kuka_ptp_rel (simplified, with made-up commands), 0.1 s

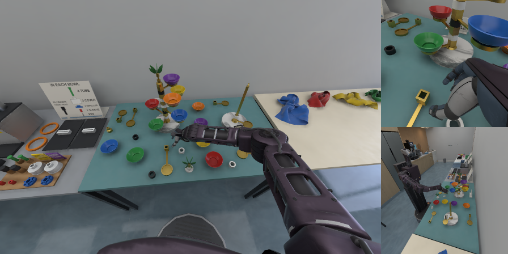R joints 71 8 -106 77 50 -31 88, 495 171 81, -25 47 -84, 95 29 -12, 28, tips 13 11 104, 12 67 105, 5 37 62, -8 34 55, -18 33 50. Torso joints 674. Base. Head 10 49. Camera 128 12 651, 64 11 -76, 17 -99 0

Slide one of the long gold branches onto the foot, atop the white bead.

GRIP(26.6)
SET_thumb({thumb_x -0.1, thumb_y 2.2, thumb_z 0.0})
SET_index({index_x 0.1, index_y -1.2, index_z 0.0})
